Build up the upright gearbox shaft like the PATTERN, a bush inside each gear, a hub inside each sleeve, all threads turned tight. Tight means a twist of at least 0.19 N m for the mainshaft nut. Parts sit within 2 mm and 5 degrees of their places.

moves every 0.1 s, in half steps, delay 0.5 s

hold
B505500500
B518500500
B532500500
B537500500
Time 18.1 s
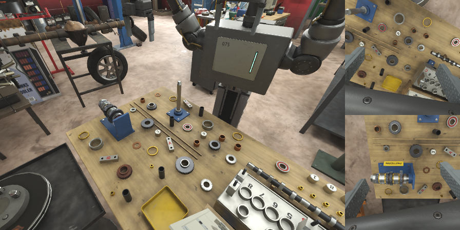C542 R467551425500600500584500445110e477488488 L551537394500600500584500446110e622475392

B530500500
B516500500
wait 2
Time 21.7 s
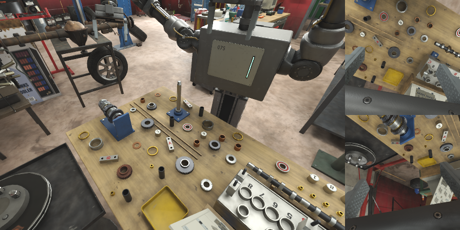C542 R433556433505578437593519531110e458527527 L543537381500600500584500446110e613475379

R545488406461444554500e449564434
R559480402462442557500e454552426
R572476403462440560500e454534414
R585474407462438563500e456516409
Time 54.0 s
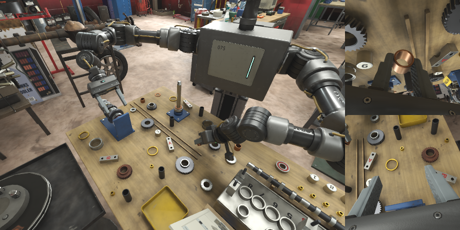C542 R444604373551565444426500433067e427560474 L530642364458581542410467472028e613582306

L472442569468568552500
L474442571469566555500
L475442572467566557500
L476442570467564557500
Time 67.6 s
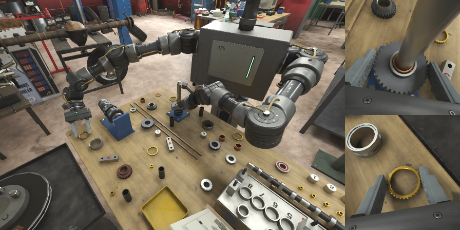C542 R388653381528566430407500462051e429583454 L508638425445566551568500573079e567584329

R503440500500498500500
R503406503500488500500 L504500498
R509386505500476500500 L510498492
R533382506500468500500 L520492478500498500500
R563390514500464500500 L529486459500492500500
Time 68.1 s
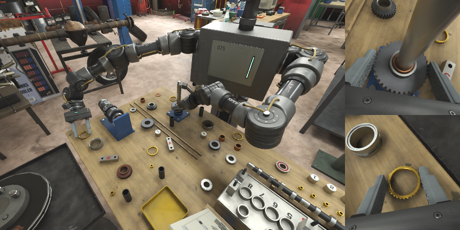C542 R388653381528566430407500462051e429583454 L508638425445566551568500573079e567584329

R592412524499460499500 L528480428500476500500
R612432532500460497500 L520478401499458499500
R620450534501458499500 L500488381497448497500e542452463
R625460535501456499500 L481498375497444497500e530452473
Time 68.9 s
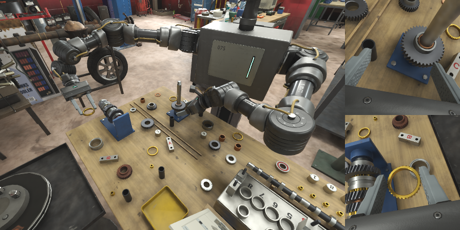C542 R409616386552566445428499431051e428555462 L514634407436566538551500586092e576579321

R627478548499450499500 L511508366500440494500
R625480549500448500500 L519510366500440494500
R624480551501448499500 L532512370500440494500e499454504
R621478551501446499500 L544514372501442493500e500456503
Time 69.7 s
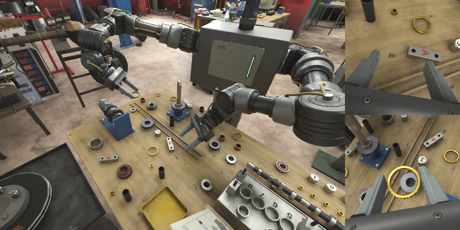C542 R461605404574566490487499401051e429545474 L513636353433571479470499595062e585561315

R605470545501466499500 L542518439500482497500
R592476535501482499500 L525518466
R571492526 L509512487
R546506518
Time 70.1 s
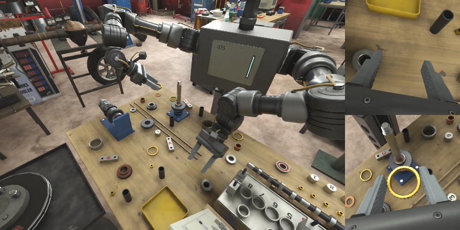C542 R486600415572566519525500403051e430541469 L524639328449575457435499576061e587555314

R523508507500500497500 L497502500
hold
hold
hold
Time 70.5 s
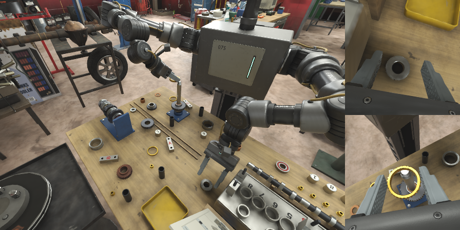C542 R505595422567567533544501410051e431537462 L532642317455575452427500568061e596557310

hold
hold
hold
R499502501 L500500503
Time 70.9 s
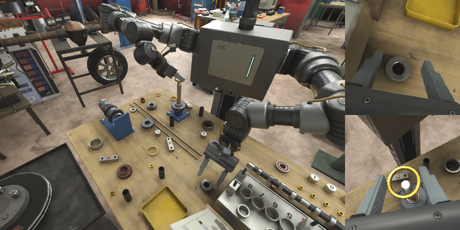C542 R511596425567566534545500411051e431539461 L532643317455575452427500568061e597557309

hold
hold
hold
R500522500
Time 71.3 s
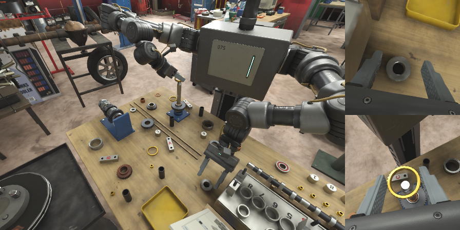C542 R511596425567566534545500411051e431539461 L532643317455575452427500568061e597557309

R500548497
R500578497e497528470
R499598499 L499504499
R500608500 L500522497
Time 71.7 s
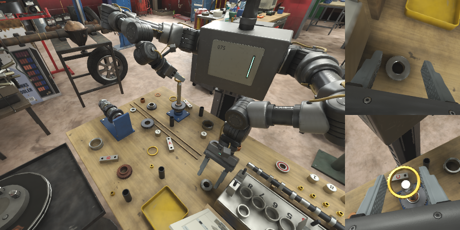C542 R511596425567566534545500411051e431539461 L532643317455575452427500568061e596557310

R500606500 L500540497
R500594500 L501546499
R500576500 L501540499500500500472
R499552501 L501524501
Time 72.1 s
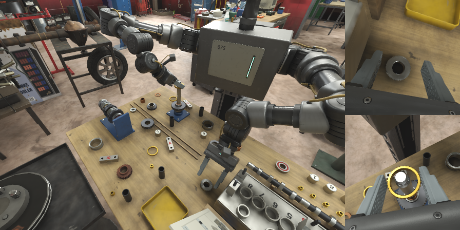C542 R511608424568565534545500411051e430543457 L532643317455575452427500568061e596557310

R499530501e501510490 L501508501
R500514500
hold
hold
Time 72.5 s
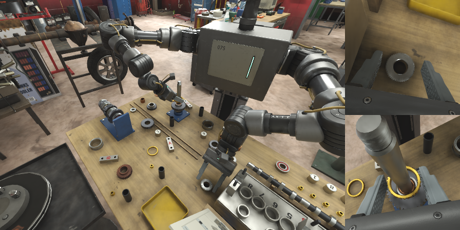C542 R511629424568565534545500411051e429556450 L532651317455575452427500568061e597564309

hold
hold
R500500500
hold
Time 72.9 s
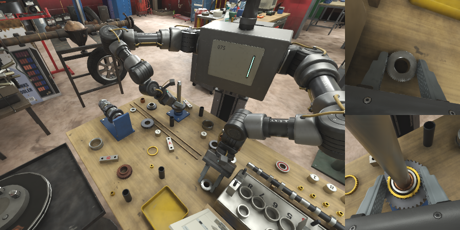C542 R511635424567566534545500411051e429560447 L532653317455575452427500568045e597567309

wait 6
R500500500500500500513 L499472501
L496442504500504500500
R497500500 L487410518500518500500
R493498496 L480396536500532500500
R480494490500504500500 L472398566501544501500e526426502
R465488482500510500500 L467412592501548501500
R446478470500524500500 L464428608500550500500
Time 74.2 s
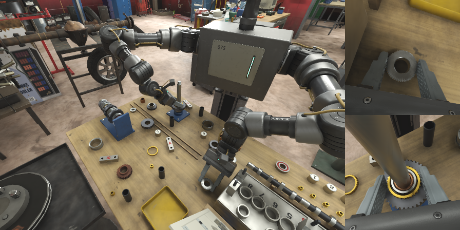C542 R511635424567565534545500411051e429560447 L532649317455575452427500569045e597565309

R434466459500540500500 L462438616500552500500
R433450452500552500500 L463444623500552500500
R438440452500554500500 L469448626500552500500
R444436452500554500500 L472452629500554500500e468472520
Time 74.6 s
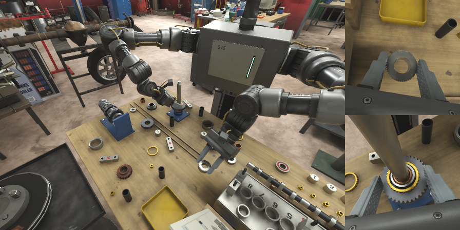C542 R507634423568566533543500410064e429559448 L527629327445575465446500584045e601550309

R447434452500554500500 L475456629501554501500
R445434450500554500500 L475458629501554501500
R444434449500554500500 L476460630503556500500
R444434452500554500500e511490550 L475460629501556499500
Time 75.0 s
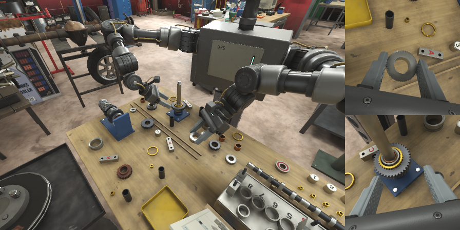C542 R494626414575565511514500401064e427557463 L520616351436576487480501598045e598542312

R444434452500554500500 L478460628500556500500
R444434452499554501500 L478458628501556501500
R445436453499550501500 L479460624501552501500e444490546
R448440456500542500500 L482464611501538501500e444480555
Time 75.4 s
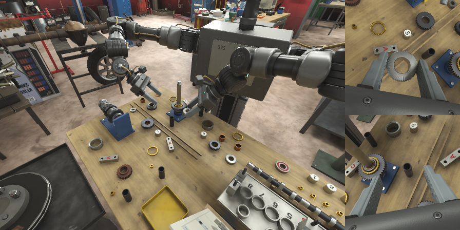C542 R482612403573566481475500403064e428555480 L514607378436576512519500598045e589537317

R454446458500532500500 L489470598501522501500
R465456468500518500500 L495486571501510501500
R476468478 L499502548
R488484486 L501506523
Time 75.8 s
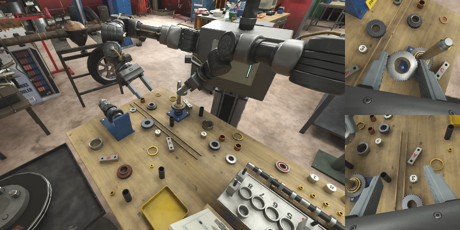C542 R472600395562566458444500417064e430554490 L510600402444576534552500585045e578535325

R497494494499500501500
hold
R501500501
hold
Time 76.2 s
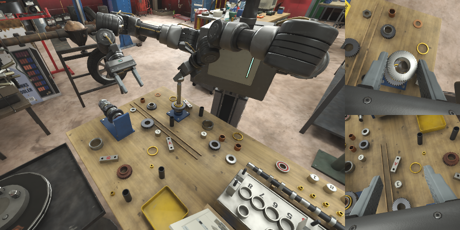C542 R461588386551566444426500433064e430551489 L507595423452576544568500573045e567531336

hold
hold
L500498497
hold
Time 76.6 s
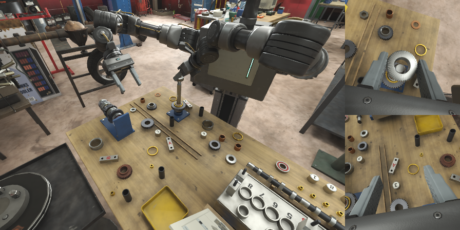C542 R460586385550566444426500433064e430550488 L507596425452575545568500573045e565532338

hold
hold
L503502500
L504506501
L504514501
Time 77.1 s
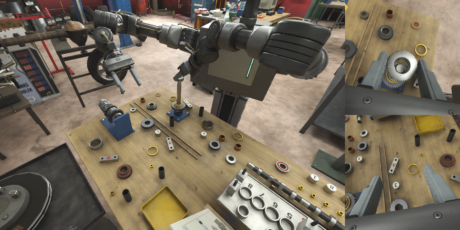C542 R460586385550566444426500433064e430550488 L507596425452575545568500573045e565532338

L501522501
L500526500
L500526500
L501530499
L503542500
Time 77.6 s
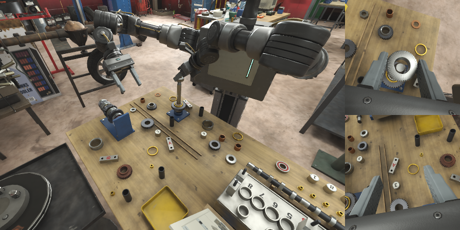C542 R460586385550566444426500433064e430550488 L508596425452575545568500573045e565532338

L503566500
L501592499e481572497
L500606500
L500602500
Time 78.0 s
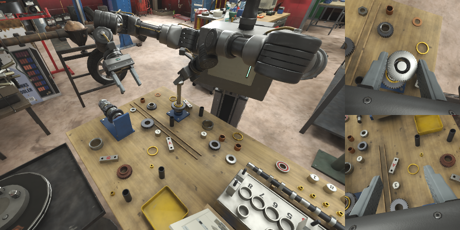C542 R460586385550566444426500433064e430550488 L508602425452575545568500573045e563536338

L503574500
L503548500
L503520500
hold
